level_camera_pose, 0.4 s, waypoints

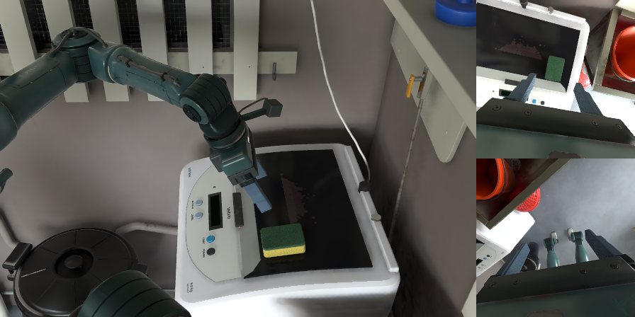R -68 512 199, 0 100 0, -34 0 -94, 110. L 45 597 675, 44 90 4, 6 1 -100, 76. Camera 1544, 0 62 79, 100 -1 0
R483628300500600500466500406110 L511649419544590504506501400076

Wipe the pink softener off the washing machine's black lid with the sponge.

done
